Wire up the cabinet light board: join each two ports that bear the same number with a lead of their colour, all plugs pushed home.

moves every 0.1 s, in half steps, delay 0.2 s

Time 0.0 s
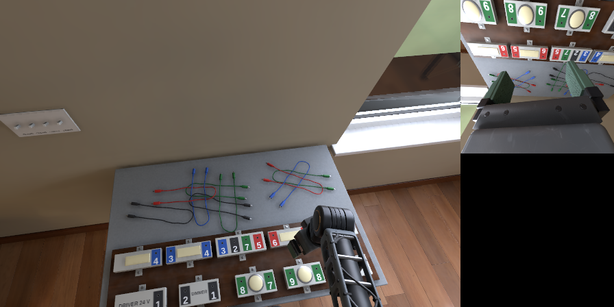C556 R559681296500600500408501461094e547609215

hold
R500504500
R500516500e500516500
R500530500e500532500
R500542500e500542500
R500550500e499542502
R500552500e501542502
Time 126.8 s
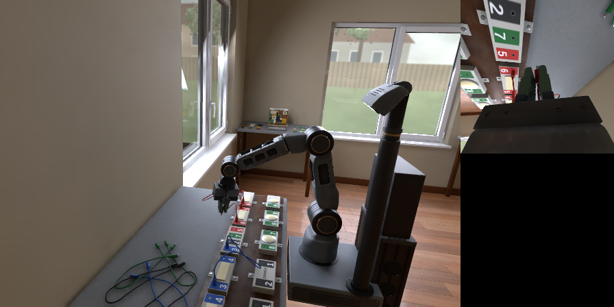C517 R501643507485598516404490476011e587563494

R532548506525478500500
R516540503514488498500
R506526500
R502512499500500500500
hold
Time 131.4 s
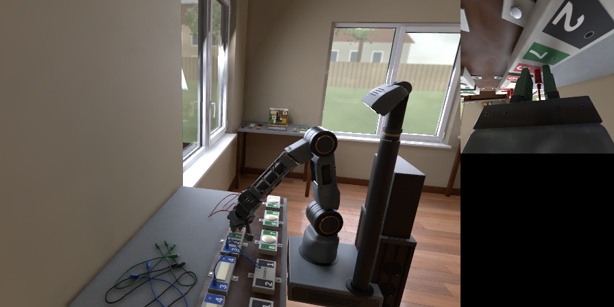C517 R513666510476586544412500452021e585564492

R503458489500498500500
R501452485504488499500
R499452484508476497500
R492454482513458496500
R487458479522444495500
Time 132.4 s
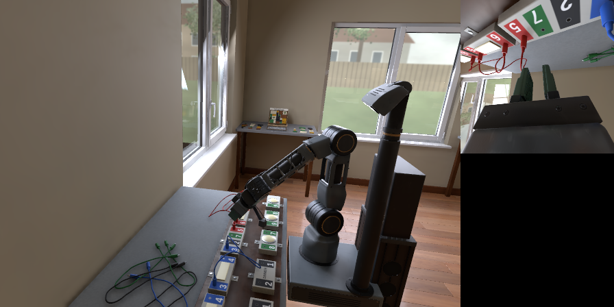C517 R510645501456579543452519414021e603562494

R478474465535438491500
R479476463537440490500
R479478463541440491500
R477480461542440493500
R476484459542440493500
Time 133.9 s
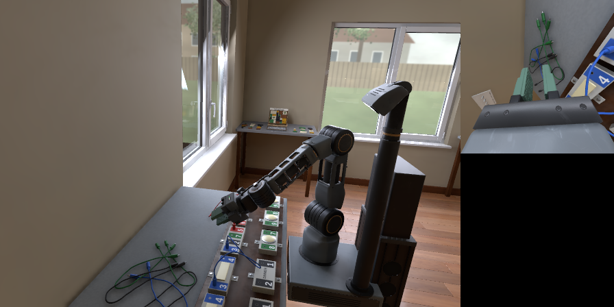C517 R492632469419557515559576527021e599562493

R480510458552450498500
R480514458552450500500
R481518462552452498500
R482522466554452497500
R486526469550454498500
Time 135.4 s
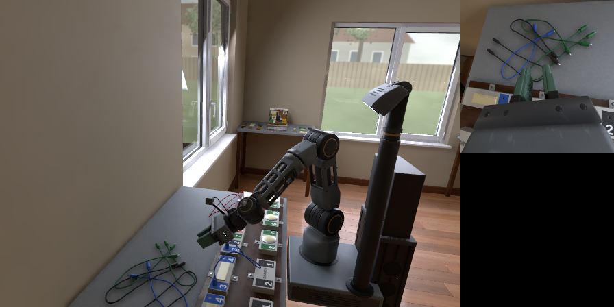C517 R481641450418557497496500600021e583565484

R400518573505562509540
R397532578504566507533
R404546574504564507500
R417554567504560507500
R434556555504554505500
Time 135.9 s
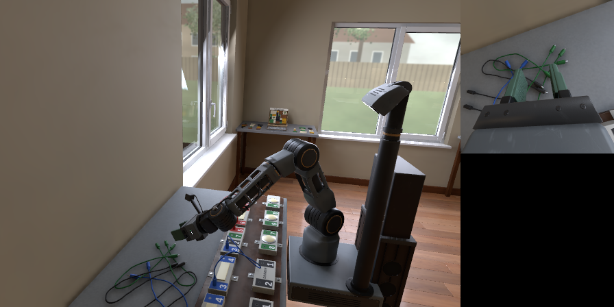C517 R458644466423551538544499590047e562574476

R447552545501544504500
R466542530501530504500
R482526516501518502500
R494512506
R496504501500502500500
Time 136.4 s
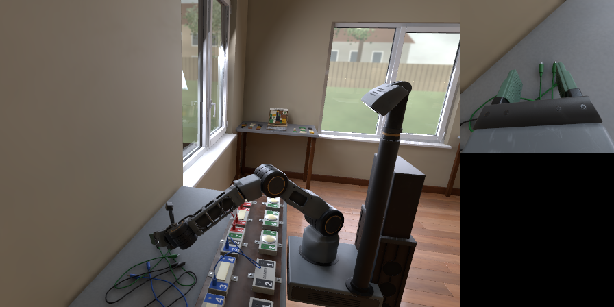C517 R441658480446547570579499562062e539596471

R500500500
hold
R501500502500500500460
R497506505500502500500
R494516513500504500500
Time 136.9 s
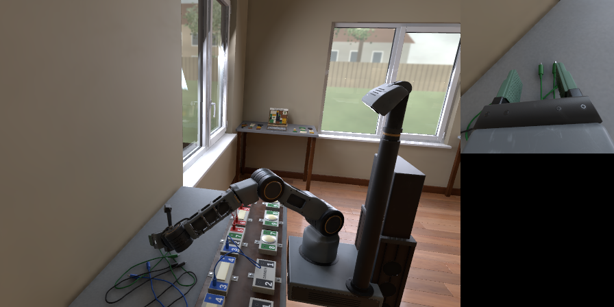C517 R440659481448547572581500559062e537599471

R489532523500506500500
R484540528499508503500
R485540526499506503500
R487534519500504500500
R491526511
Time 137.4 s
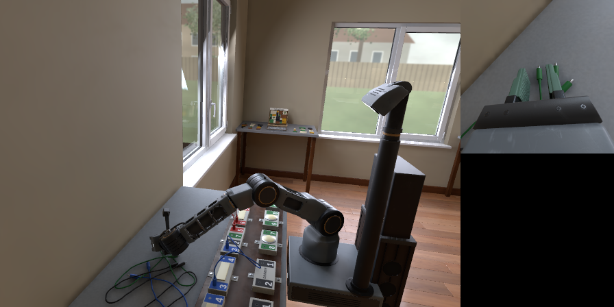C517 R437666486452547574584501554027e533604472

R494522506
R497516505
R497510503
R498506501
hold
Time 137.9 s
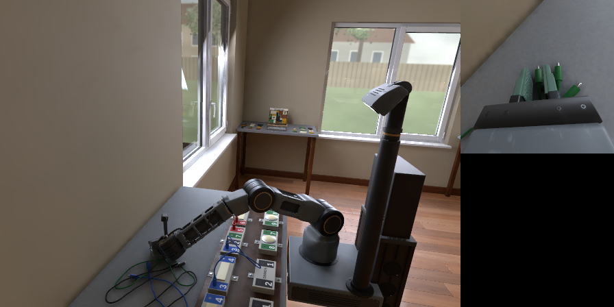C517 R435672488453547575585500553022e530610472

R498506501500500500478
hold
hold
hold
hold
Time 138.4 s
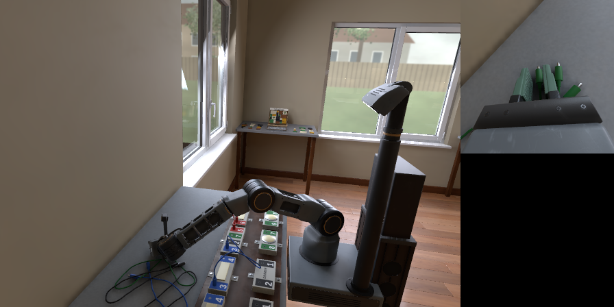C517 R435672488453547575585500553022e530610472

hold
hold
hold
hold
R499500503
R499490503
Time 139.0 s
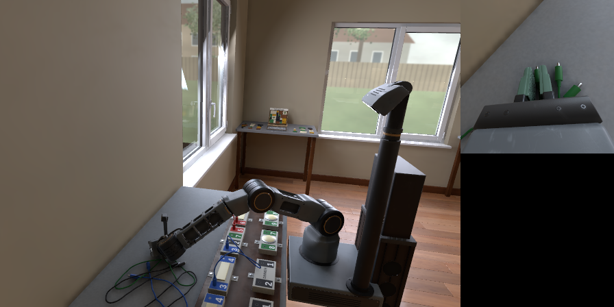C517 R435672488453547575585500553011e530610472

R503466503498500501500
R508438504496500499500
R513412506494500500500
R515394508490500501500
R520382510489498504500
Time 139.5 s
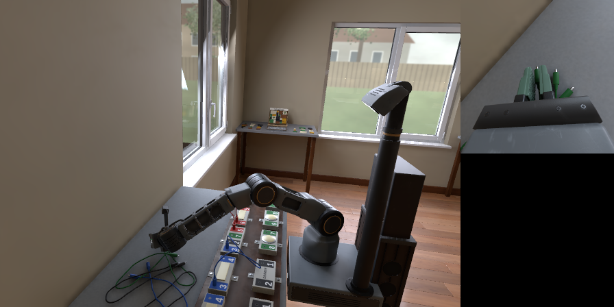C517 R436663489453549573584501553011e532605474

R523380511487498506500
R522378510486498509500
R520376510486496509500
R518376511487496511500
R518378509486496515500
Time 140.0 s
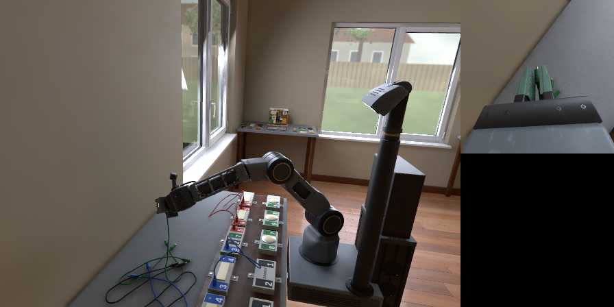C517 R442630492448554566583513555011e546585479

R517376507487494517500
R516374510487492517500
R513374508487492519500
R511374507488492521500
R509372503489492523500
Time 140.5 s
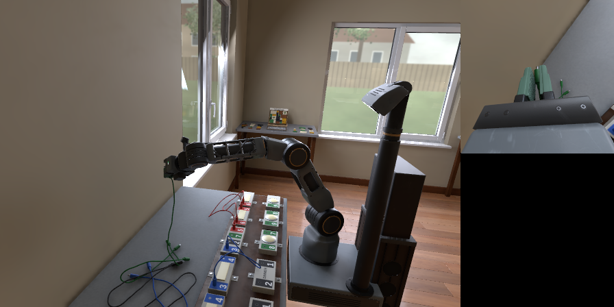C517 R447596494437554555576532556011e560574484

R508376504491492524500
R503388503493492523500
R503400503494492521500
R503420501496494518500
R503436501497494516500
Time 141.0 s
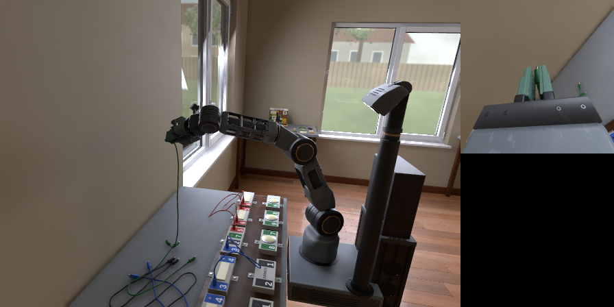C517 R449563495422543545563552558011e566570487

R501446502497494511500
R501448502497496511500
R500452500498496513500
R499452498498496513500
R498454501498496513500
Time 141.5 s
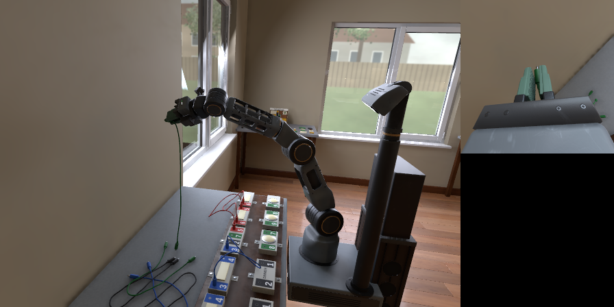C517 R450546496415534540552561559011e565570487

R498460501497496511500
R500472500499498509500
R500482500
R499492498
hold
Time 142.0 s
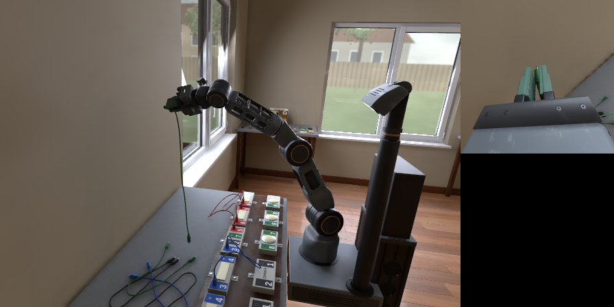C517 R450535496411526537544567560011e563572488

R500500500
hold
hold
hold
hold
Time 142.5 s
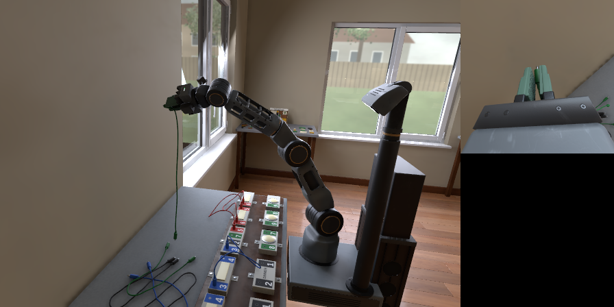C517 R450535495411526537544567560011e562572487

hold
hold
hold
hold
hold
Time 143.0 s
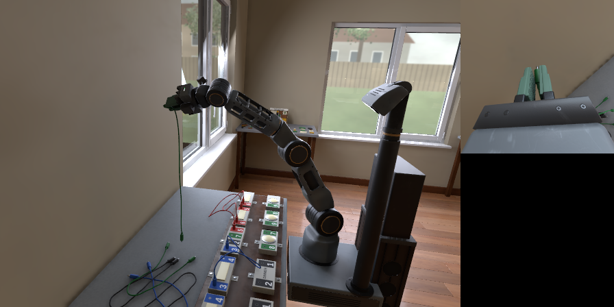C517 R450535495411526537544567560011e562572487

hold
hold
hold
hold
hold
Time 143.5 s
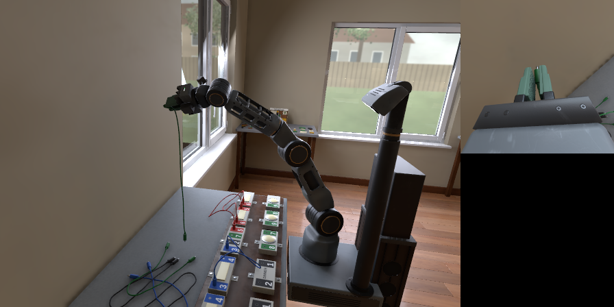C517 R450535495411526537544567560011e562572487

hold
hold
hold
hold
hold
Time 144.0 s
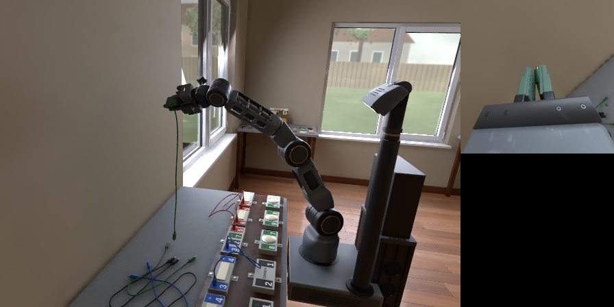C517 R450535495411526537544567560011e562572487

hold
hold
hold
hold
hold
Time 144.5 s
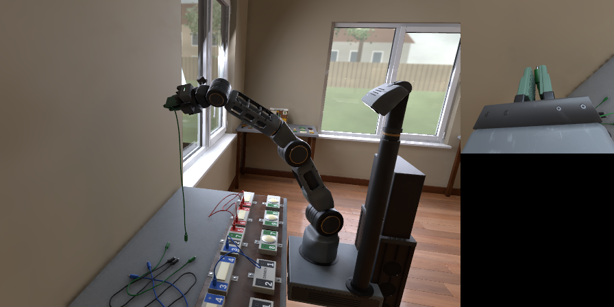C517 R450535495411526537544567560011e562572487

hold
hold
hold
hold
hold
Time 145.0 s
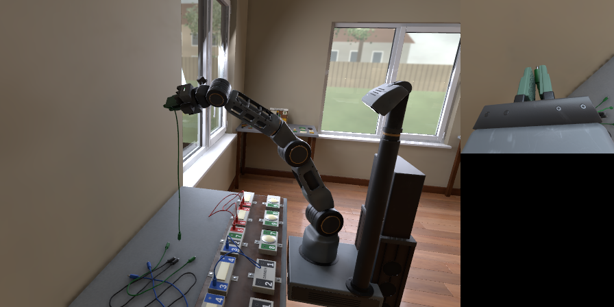C517 R450535495411526537544567560011e562572487

hold
hold
hold
hold
hold
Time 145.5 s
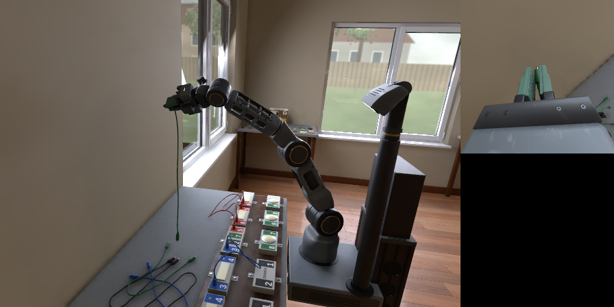C517 R450535495411526537544567560011e562572487

hold
hold
hold
hold
hold
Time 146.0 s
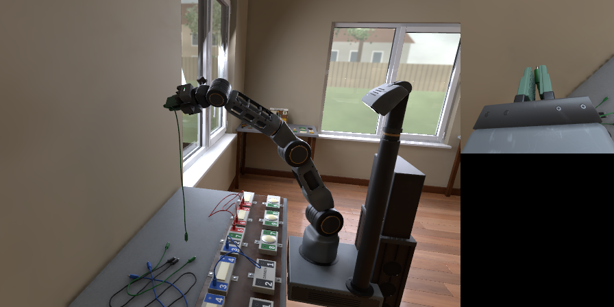C517 R450535495411526537544567560011e562572487

hold
hold
hold
hold
hold
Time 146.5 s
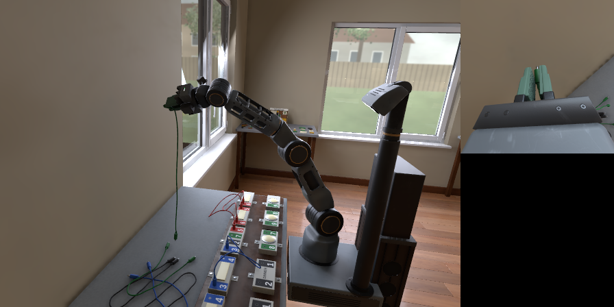C517 R450535495411526537544567560011e562572487

hold
hold
hold
hold
hold
